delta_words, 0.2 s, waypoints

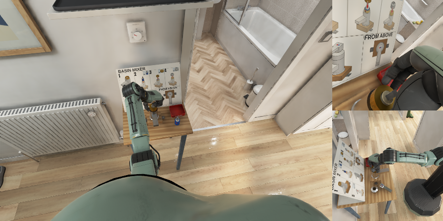R -81 764 615, -1 100 1, 78 0 63, 53, tips 20 20 149, 31 92 150, 8 92 150, -13 48 80. Camera 1758, 0 80 61, 100 0 0

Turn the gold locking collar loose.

R up 1 tipnear 1 cw 18t500500500i500501500m500499500r500500500
